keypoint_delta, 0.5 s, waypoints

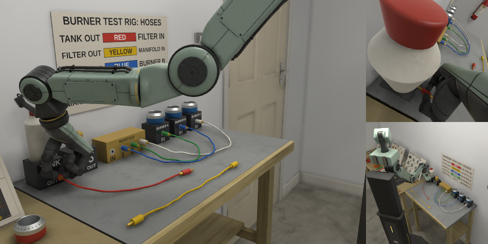R -322 357 798, -30 94 -19, 61 34 72, 0, tips 25 42 128, 25 67 130, 8 54 76, -13 51 67. Base. Camera 383, -1 25 97, 100 2 0

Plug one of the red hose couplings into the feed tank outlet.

R491500508499499499499500499t505523488i505478485m500500500r500500500 B500500500
